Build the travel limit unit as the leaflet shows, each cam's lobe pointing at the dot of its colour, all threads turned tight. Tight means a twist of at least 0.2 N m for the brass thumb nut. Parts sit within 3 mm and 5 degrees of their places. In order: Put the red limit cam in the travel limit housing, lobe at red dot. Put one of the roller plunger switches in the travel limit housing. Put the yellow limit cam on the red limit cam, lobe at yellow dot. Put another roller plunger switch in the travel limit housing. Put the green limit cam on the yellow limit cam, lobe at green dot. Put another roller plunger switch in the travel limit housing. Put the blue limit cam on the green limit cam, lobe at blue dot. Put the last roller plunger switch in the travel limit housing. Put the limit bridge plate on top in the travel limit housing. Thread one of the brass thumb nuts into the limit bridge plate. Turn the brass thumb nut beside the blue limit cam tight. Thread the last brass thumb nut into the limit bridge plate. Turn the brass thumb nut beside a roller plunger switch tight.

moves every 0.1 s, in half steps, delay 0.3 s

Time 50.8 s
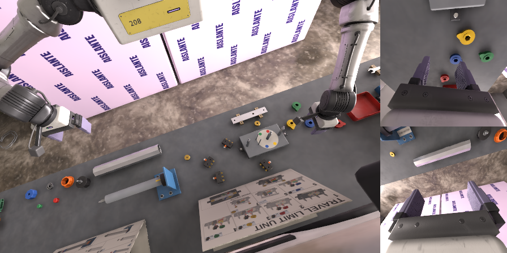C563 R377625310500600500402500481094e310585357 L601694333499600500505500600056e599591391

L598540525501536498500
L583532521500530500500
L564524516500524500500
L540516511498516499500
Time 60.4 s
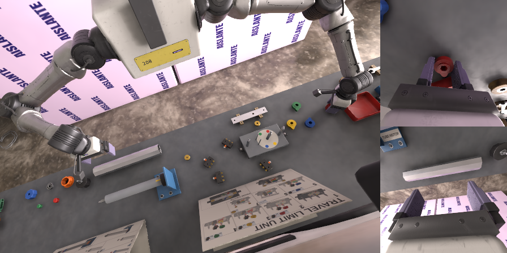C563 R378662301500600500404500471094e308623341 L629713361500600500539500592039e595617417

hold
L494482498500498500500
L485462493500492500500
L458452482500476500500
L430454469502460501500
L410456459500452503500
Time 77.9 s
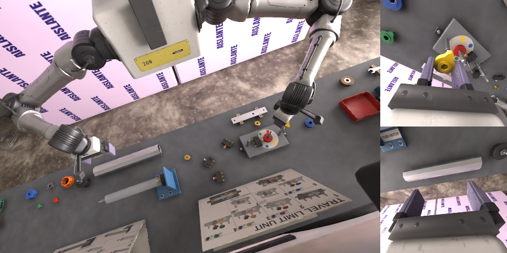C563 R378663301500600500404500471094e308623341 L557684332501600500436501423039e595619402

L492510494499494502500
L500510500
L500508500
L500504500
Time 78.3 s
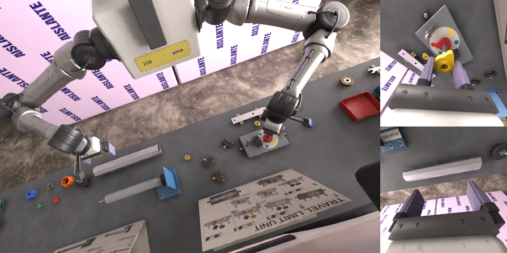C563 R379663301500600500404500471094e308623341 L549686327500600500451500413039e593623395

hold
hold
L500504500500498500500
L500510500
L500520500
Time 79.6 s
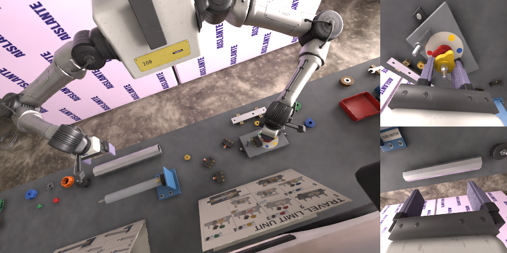C563 R378663301500600500404500471094e308623341 L549701327500600500452500412039e590630393

hold
hold
L500500500
hold
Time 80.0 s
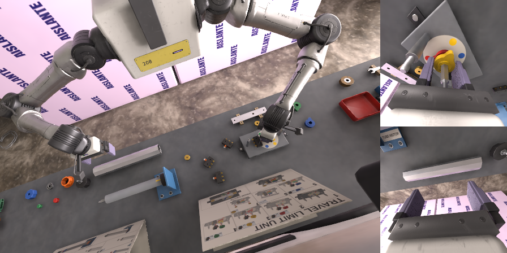C563 R378663301500600500404500471094e308623341 L549704327501600500452501412048e590630392

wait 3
L500478500
L500452500
L497424497
L488414496500500500517
L460432486500502500500
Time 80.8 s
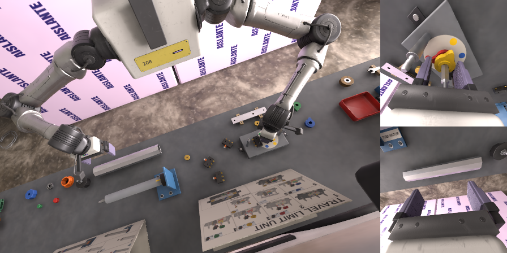C563 R378662301500600500404500471094e308623341 L549700327501600500452501412048e591628393

L432464476500504500500
L408486464500506500500e472522423
L399496463502506501500
L398500461502506501500
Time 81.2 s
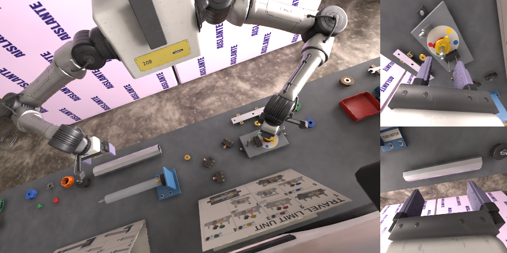C563 R379663301500600500404500471094e308623341 L542686325501600500451500413048e590626389

L398506464500504500500
L400520465500504500500
L404536466500506500500e438536427
L408548467499506502500
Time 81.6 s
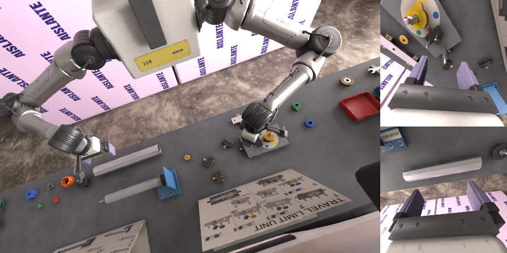C563 R379663301500600500404500471094e308623341 L520686317501600500447501415065e581633370

L411552467499504502500
L410554469500504500500
L413552468500506500500
L427544472
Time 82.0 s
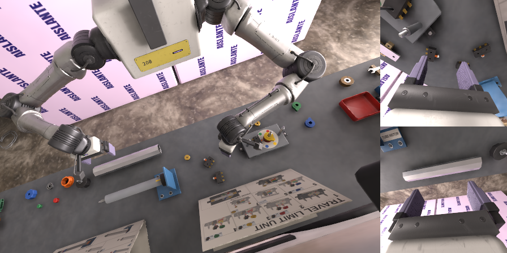C563 R378663301500600500404500471094e308623341 L503694310500600500444500417065e567642356

L445532479497504500500e450518473
L468520489e471506482
L485510496e486502492
L497502497
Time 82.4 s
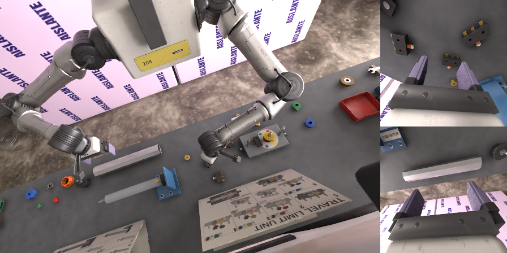C563 R378662301500600500404500471094e308623341 L485704303501600500442501419065e553648348

hold
L500500500
hold
hold
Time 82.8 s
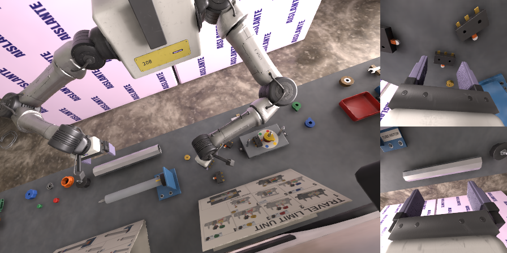C563 R378663301500600500404500471094e308623341 L483706303500600500441500419065e551648347

L497510500
L494522501
L494534501
L497538500500500500460
L499530502500500500460
L500518500500500500460
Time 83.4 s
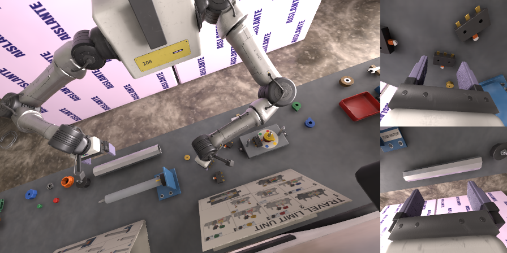C563 R378663301500600500404500471094e308623341 L482710303500600500441500419065e550651347

hold
L500500500500500500460
L500498500500500500460
L500500500500500500490
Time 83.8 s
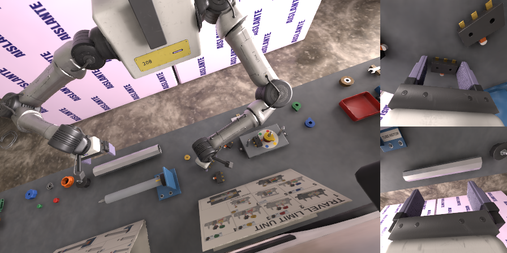C563 R378663301500600500404500471094e308623341 L482714303500600500441500419053e548652348

L500500500500500500490
L500500500500500500490
hold
hold
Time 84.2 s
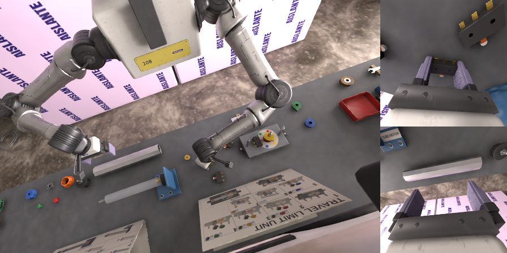C563 R378663301500600500404500471094e308623341 L482714303500600500441500419048e548652348

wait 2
L503480500500504500500
L510460503500512500500
L529448508500532500500
L549446516501550498500
L561444520500564500500e564442510
L564446523502568501500
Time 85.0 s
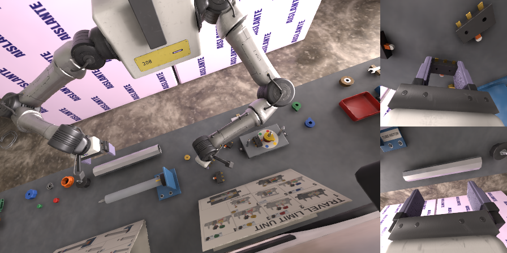C563 R378662301500600500404500471094e308623341 L486706304500600499429500430048e552649348

L565448521503570500500
L564448523501572498500
L565448521500572500500
L565452521500570500500
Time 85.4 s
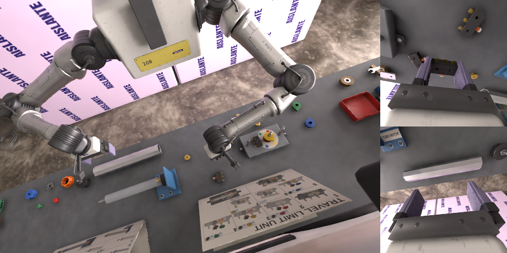C563 R379663301500600500404500471094e308623341 L498696308500600500406500466048e566637352

L565466521501570498500
L564480523501570498500e544456541
L562490522502570501500
L563496520502570501500
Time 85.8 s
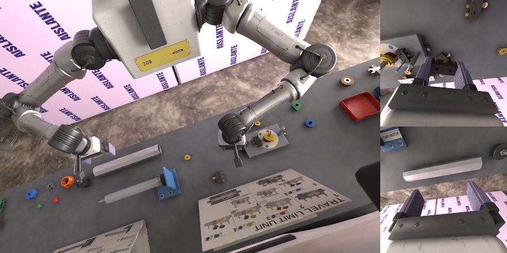C563 R379663301500600500404500471094e308623341 L513686314500600499403501524048e577627360

L565500521501570498500
L565500521500570500500
L564500523500570500500
L562500522500568500500
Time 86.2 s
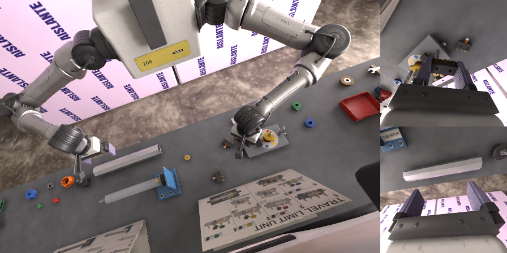C563 R378663301500600500404500471094e308623341 L527685318500600500428500569048e585620370

L552500519498558499500e519480541
L537502512498542499500e511482524
L519512505501522498500
L507522501
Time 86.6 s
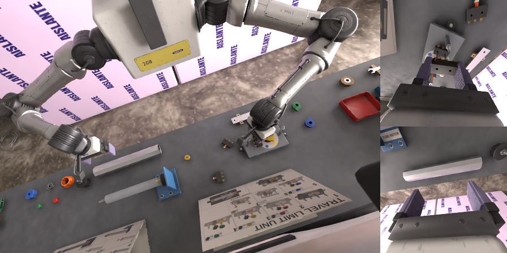C563 R379663301500600500404500471094e308623341 L537685322500600500461500592048e591616380

L500522500500500500500
L500516500
L500510500
hold
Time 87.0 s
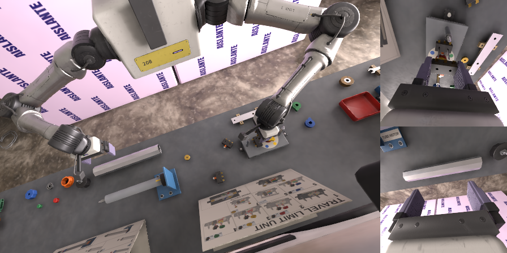C563 R378663301500600500404500471094e308623341 L540689323500600500471500596048e591616381

hold
hold
L500500500
hold
hold
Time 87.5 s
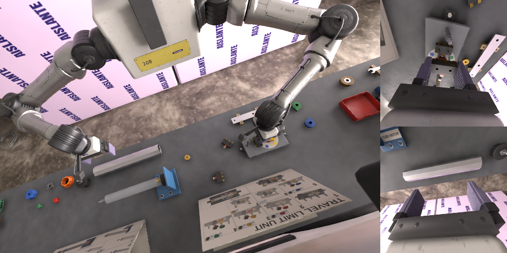C563 R378663301500600500404500471094e308623341 L540690323500600500470500596048e591616381

L498502499
L498504499500502500500
L497506500
L497508500
L498508499
L501510498
L501508498
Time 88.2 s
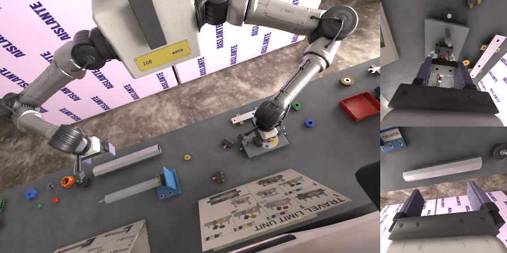C563 R378663301500600500404500471094e308623341 L539691323500600500471500596048e590617380

L500508500
hold
hold
hold
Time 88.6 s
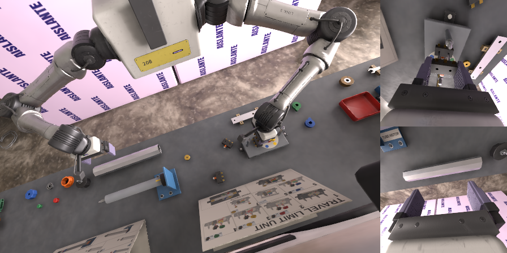C563 R378663301500600500404500471094e308623341 L540693323500600500471500596048e590618380

L499514502
L499528502
L500544500
L500550500
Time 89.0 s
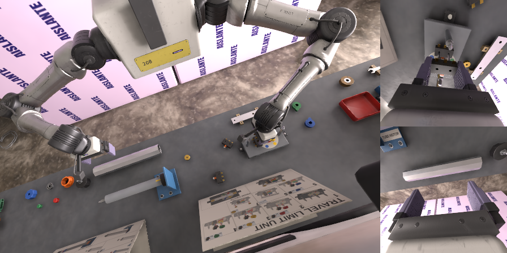C563 R379663301500600500404500471094e308623341 L540694323500600500471500596048e590618380

L499540502
L500522500500500500510
L500510500500500500509
L500506500
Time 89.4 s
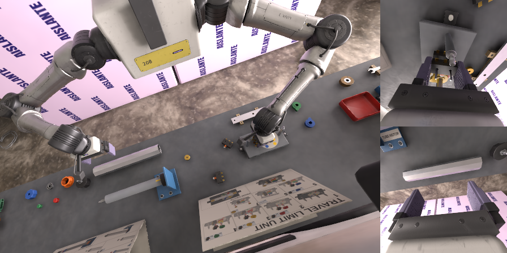C563 R378663301500600500404500471094e308623341 L540704323500600500471500596048e588623379

hold
hold
hold
hold
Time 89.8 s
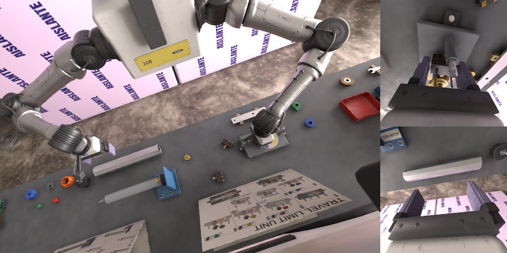C563 R378663301500600500404500471094e308623341 L540705323500600500471500596057e588624379

hold
L500478500
L502452501
L506428505500496500500
L514420511500490500500
L537436530500478500500e526458554
L562460550500464500500
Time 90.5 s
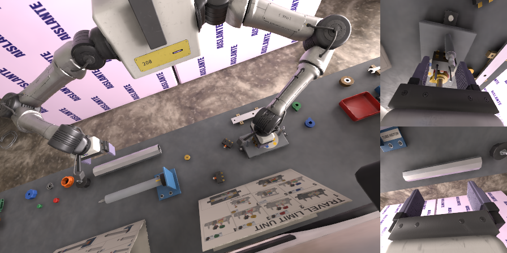C563 R378663301500600500404500471094e308623341 L540698323500600500471500596057e590620381

L577480564502454501500
L580488570502450501500
L580496567500450500500
L580506567500450500500
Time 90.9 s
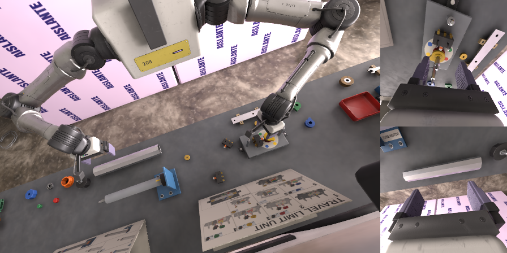C563 R378663301500600500404500471094e308623341 L549686331500600499453501588057e595612396

L578524566500452500500
L575538563500454500500
L572548560500456500500
L570550559501458498500
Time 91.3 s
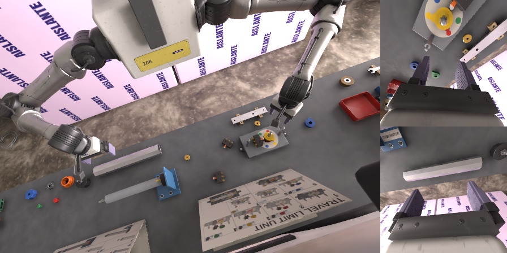C563 R379663301500600500404500471094e308623341 L568687347500600499421500562057e597608416

L570552559501458498500
L569550555500458500500
L558542546500466500500
L542532537500474500500
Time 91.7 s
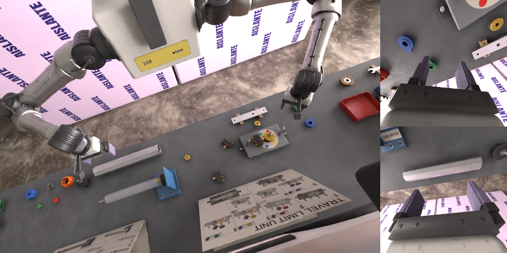C563 R378663301500600500404500471094e308623341 L583698360500600500406500534057e596606426

L524520522500484500500
L512508510498492499500
L504502501
hold
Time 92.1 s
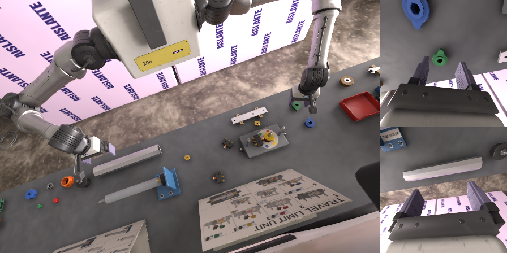C563 R378663301500600500404500471094e308623341 L593705368500600500401500514057e595606430

hold
hold
hold
L499510502
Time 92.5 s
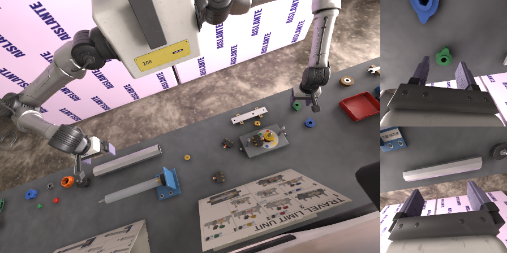C563 R378663301500600500404500471094e308623341 L593705368500600499401500513057e595606430

L499522502
L499536502502502501500
L499540502500502500460
L499532502500500500460
L500518503500500500460
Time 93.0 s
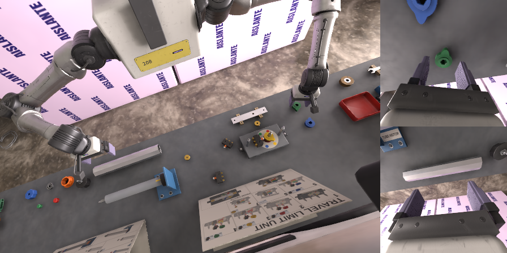C563 R378663301500600500404500471094e308623341 L593711368500600500401500514057e595607428

hold
L501502498500500500460
L500500497500500500460
hold
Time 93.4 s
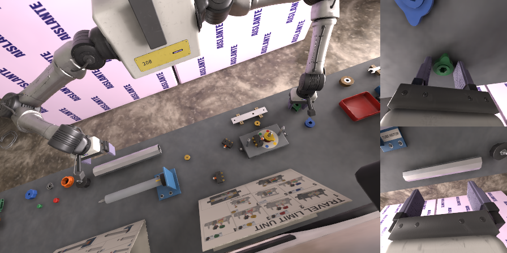C563 R378663301500600500404500471094e308623341 L593714368500600500401500514040e595609426

L500500500
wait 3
L497482497500504500500
L492462494500512500500
L481446479500530500500
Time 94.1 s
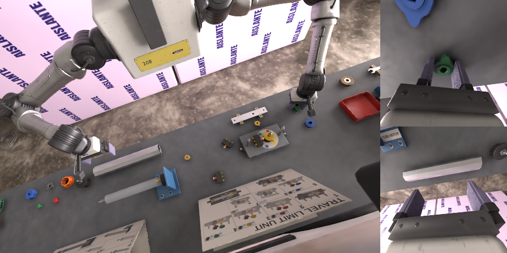C563 R378663301500600500404500471094e308623341 L593714368500600500401500514039e595609426

L466442465500550500500
L455444456500562500500
L452446454500568500500
L454446452500570500500
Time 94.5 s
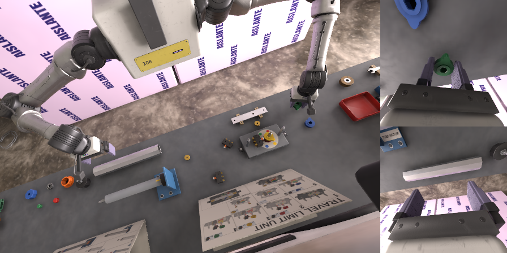C563 R379663301500600500404500471094e308623341 L590706365500600500404500529039e595607428

L455446454500570500500
L455448454500568500500e505498468
L452450454500568500500e504498463
L454462452500570500500e504502454
